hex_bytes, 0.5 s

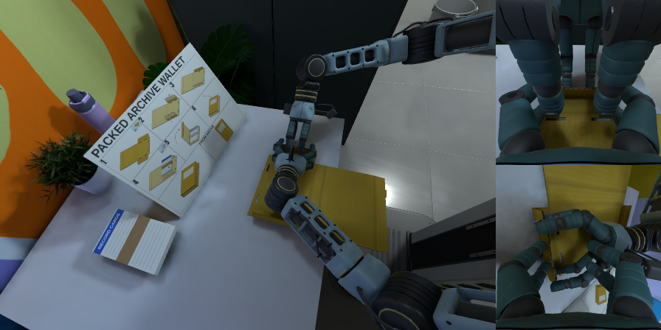R 68 579 370, -23 67 -71, -20 -74 -64, 56, tips 18 -52 130, 19 20 129, -19 20 130, -19 -53 130. L 74 615 387, 27 47 84, 95 0 -30, 79, tips 18 48 131, 19 -48 131, -19 -48 131, -19 49 131. Base. Camera 644, -11 87 48, 99 13 0

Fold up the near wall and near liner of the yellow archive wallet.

7FC532660B5C80E7FF8397FF7E280380080581E8007FA8198007D380384A7FB7978008008004AB800800800800800800800800800800800800800800800
